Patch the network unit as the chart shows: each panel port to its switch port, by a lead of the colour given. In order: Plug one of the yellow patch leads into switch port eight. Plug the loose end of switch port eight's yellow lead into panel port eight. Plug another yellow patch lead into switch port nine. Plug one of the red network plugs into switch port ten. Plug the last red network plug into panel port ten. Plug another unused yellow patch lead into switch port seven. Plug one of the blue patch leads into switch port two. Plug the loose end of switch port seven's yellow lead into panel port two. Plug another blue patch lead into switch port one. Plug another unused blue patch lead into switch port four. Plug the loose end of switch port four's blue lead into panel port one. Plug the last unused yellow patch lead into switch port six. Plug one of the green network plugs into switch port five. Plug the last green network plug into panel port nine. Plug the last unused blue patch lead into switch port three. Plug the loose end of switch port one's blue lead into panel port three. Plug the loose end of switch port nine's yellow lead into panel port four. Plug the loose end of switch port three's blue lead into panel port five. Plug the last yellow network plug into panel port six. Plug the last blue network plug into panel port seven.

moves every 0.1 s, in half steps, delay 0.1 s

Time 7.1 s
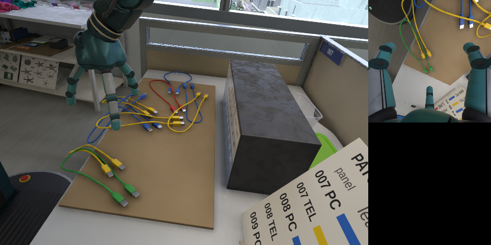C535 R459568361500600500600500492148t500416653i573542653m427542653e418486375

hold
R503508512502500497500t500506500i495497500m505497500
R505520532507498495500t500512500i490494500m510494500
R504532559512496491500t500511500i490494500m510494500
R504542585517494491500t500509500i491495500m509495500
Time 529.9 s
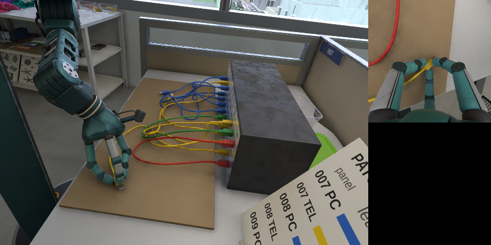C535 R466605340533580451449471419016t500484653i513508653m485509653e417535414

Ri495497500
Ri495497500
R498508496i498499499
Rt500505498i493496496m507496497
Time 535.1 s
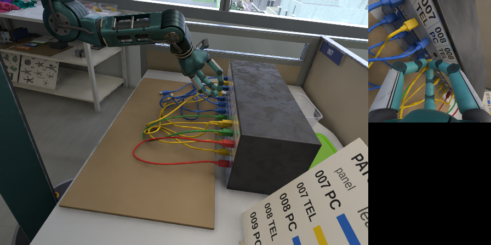C535 R529580413572569491524465410007t500485651i505503651m487508651e426535405

Rt499509496m509489494
Rt499509496m509489494
Rt499509496m509489494
Rt499509496m509489494
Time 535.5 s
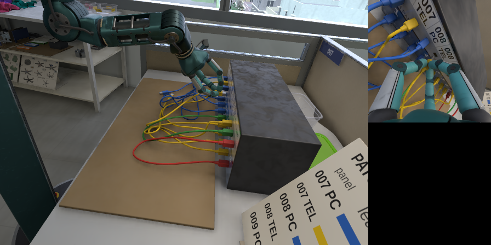C535 R529580413572569491524465410007t500485652i505503651m487508652e426535405

R503502500500500497500t499509495m509489493
R507504501499498494500t499509495m509489493
R509504502t499509496m509489494
R510500500t499509496m509489494
R511498499t499509496m509489494
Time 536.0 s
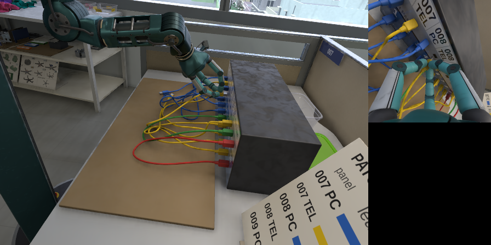C535 R530581413573568492523464410007t500485651i505503651m487508651e426535405

R511500499t499509496m509489494
R511500499t499509496m509489493
R511500499t499510495i499500500m510489493
Rt499511495i498499499m511488492
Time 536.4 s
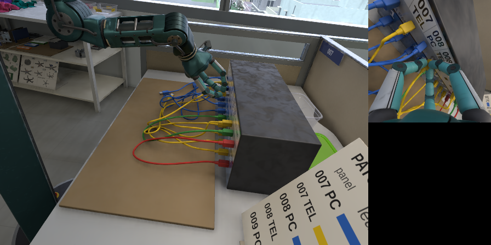C535 R532581413573568492524464410008t500485651i505503651m487508652e428535405

Rt499512494i496498498m512487491
Rt499512494m513486491
Rt499512494m512487491
Rt499511494m511487491
Rt499511494m511487491
Rt499511495m511487492
Rt499511495i497499499m512487492
Rt499511495m512486492
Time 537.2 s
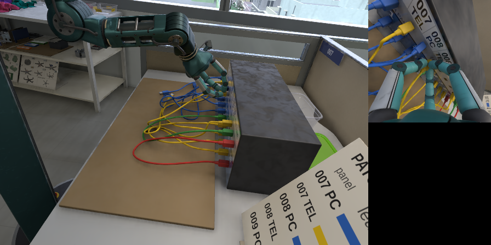C535 R533581413573568492524464410007t500485651i505503651m487507651e429535404

Rt499512494m512486491
Rt499512494m512486491
Rt499514493i496498498m514485489
Rt499515492i495498497m515484488
R508502499t499515492m515484488
Rt499514493i495498498m513485490
R508502499t499513493m513485490
Rt499514493i496498498m513484490
Rt499514493m514484489
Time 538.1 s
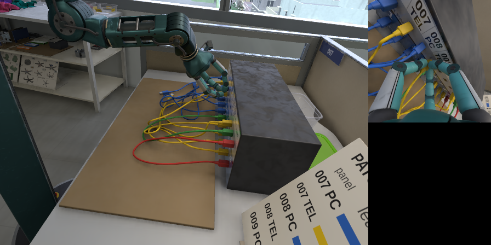C535 R533581413573567492524464410007t500486651i505503650m487507651e430535404

Rt499514493m513484490
Rt499514493m513484490
Rt499514493m513484490
Rt499514493m513484490
Rt499514493m513484490
Rt499514493m513484490
Rt499514493m513484490
Rt499514493i497499499m513484490
Rt499512494m512487491
R503502500t500505498i499499500m505494497
R500500500t500499500i501500500m499500500
R494504501498500496500t500499500
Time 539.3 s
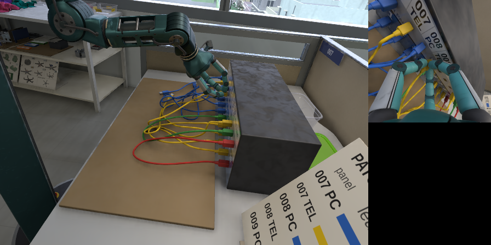C535 R533581413573567492524464410008t500485651i505503651m487508651e430535404

R490506500498502493500t500498500i502501500m499501500
R486508502499502492500i503502500m499501499
R485508503497500490500i501501500m500500499
R485510503497500490500i501501500m499500500
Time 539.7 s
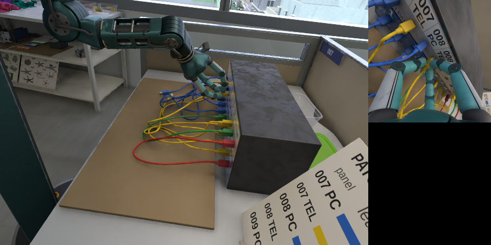C535 R531582413577564491521462410013t500483652i508505651m485509651e426535405

R488508503497500490500m501500500
R492508501499500494500t500501500m501499500
Ri498499498
Ri497498498
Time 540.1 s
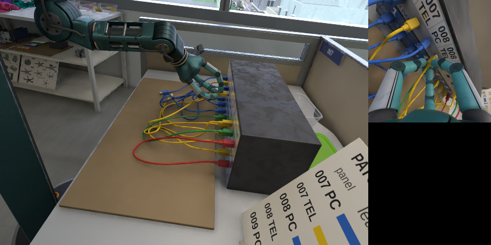C535 R529583413580559490519459411014t500483652i511506652m486508651e421536405

R500502500500500500500t500500501i501500500m498501502
Rt500503501i501501501m501499502
Rt500504501m502499501
Rt500505500m504497500
Rt500505500m505497500
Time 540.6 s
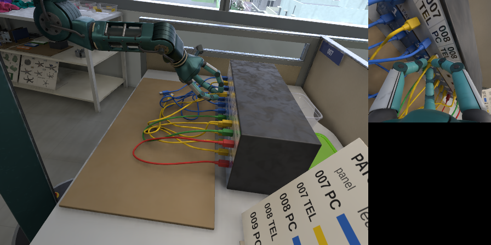C535 R529583413580559490519459411013t500486653i512507652m486508653e421536405

Rt500505500m505497500
Rt500502499i499499499m502499499
Rt500508496i491495496m509495495
Rt500513493i484491491m516491490
